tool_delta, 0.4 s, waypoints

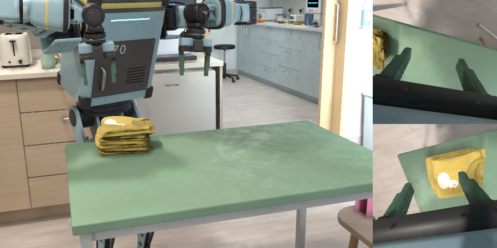R -288 249 1496, 2 100 7, 96 -4 27, 80. L 21 257 1659, -6 99 -11, 96 9 27, 80. Base. Camera 469, -1 26 97, 100 2 0

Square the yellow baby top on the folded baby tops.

R507496500500500500500 L503505499500500500500 B500500500
